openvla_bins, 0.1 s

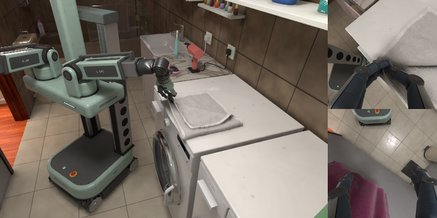R -842 133 798, -1 82 57, 84 32 -44, 126, tips 0 -75 146, 12 74 147, -12 74 147. L 19 -74 1139, 13 44 89, 87 37 -31, 0, tips 0 12 143, 12 7 143, -12 -1 147. Camera 1497, 1 -82 -57

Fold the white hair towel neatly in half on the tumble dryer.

128 128 128 128 128 128 255 128 128 128 128 128 128 128 128 128 127 131 132 127 126 128 0 128 128 128 128 128 128 128 128 128
